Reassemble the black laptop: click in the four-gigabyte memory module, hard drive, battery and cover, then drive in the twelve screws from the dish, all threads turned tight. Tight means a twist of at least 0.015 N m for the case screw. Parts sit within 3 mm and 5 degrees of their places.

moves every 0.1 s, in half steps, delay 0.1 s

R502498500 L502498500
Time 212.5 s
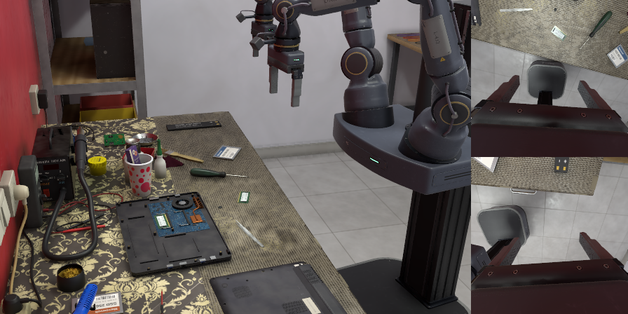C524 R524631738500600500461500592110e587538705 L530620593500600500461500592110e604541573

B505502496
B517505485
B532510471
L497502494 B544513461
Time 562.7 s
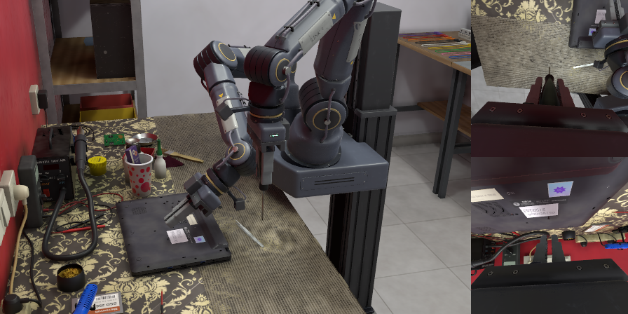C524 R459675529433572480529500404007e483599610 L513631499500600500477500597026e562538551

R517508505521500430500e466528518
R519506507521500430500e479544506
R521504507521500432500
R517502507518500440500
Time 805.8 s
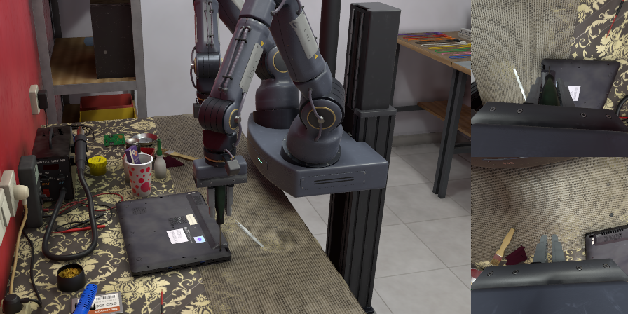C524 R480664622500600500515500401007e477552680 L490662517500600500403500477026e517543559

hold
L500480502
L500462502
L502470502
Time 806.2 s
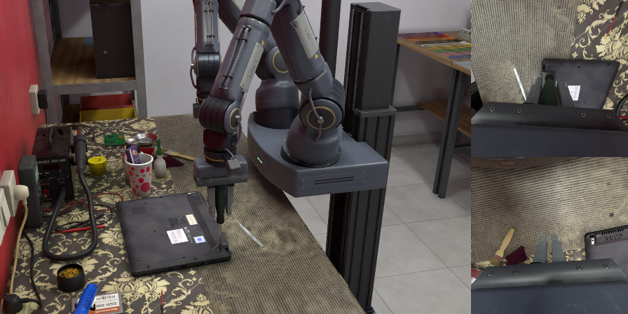C524 R480664622500600500515500401007e477552680 L490660518500600500403500476026e520542561

L502488502
hold
hold
R495502472500524500500 L502484500
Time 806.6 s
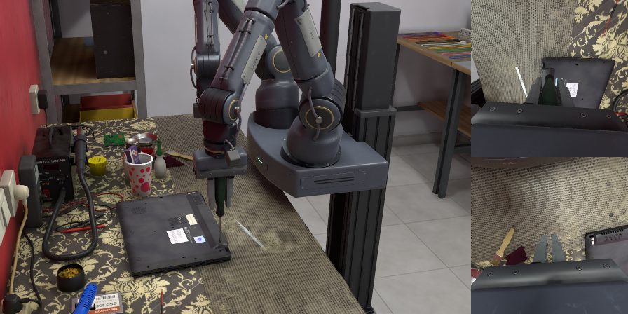C524 R480664622500600500515500401007e477552680 L490657518500600500403500477026e521541561

R489504443500552500500 L502468498
R484506426500566500500 L501452482
R483506420500572502500 L500444464
R482506418500574502500 L499458435
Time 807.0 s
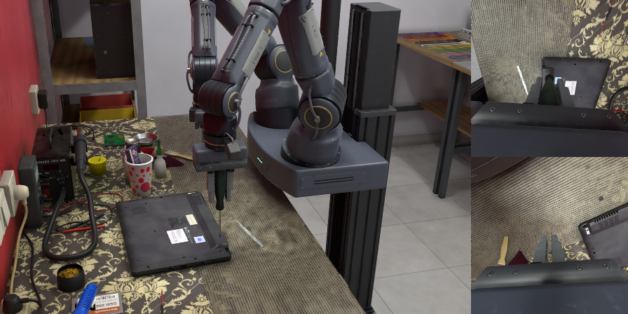C524 R477665610500600500477500403007e475555666 L490650515500600500403500477026e526539562

R483504420498572500500 L498480413
R480504418498572500500 L498494405
R479504422500574500500 L499498407
R476504429500574500500 L499498419
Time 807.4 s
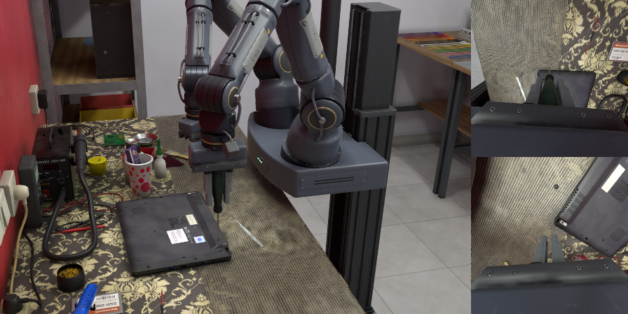C524 R473666592500600500430500429007e476559650 L489646496500600500403500477026e519545552

R468504440498572502500 L498498439
R454502457498574502500 L501498467
R445500475498572500500
R438498482500574500500
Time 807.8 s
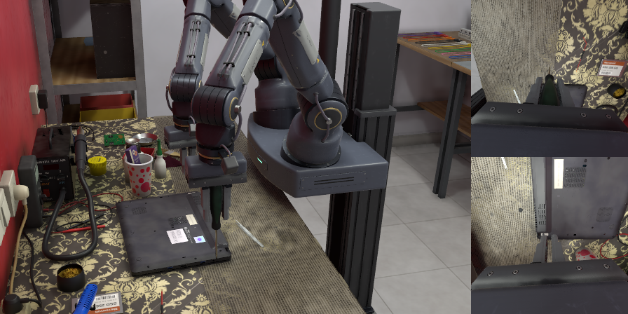C524 R465667580500600500403500476007e477562642 L489646485500600500403500477026e516548548

R435498484500574500500
R435498484498572500500
R435498484498574502500 L502496502
R437498484500572502500
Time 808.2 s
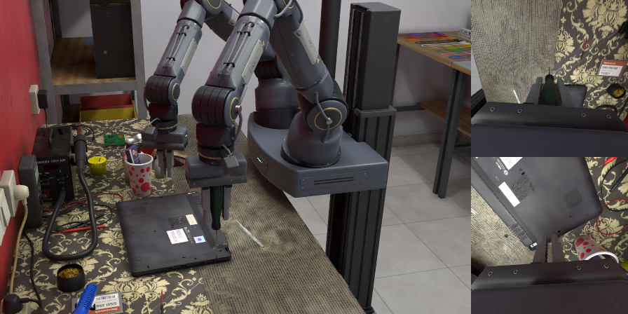C524 R450667576500600500405500531007e476567637 L489646485500600500403500477026e516548548

R435500484500574500500
R432510491501572496500 L500498502
R427522500505570493500
R424542508507568491500
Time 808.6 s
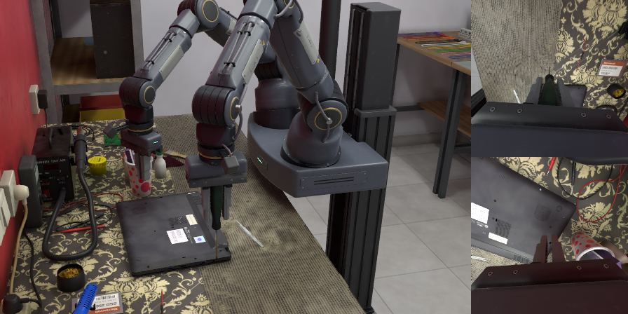C524 R435669573502600501435501576007e472577631 L489646485500600500403500477026e516548548

R430558516508560489500
R454566518505536491500
R483562517502514498500
R498538511
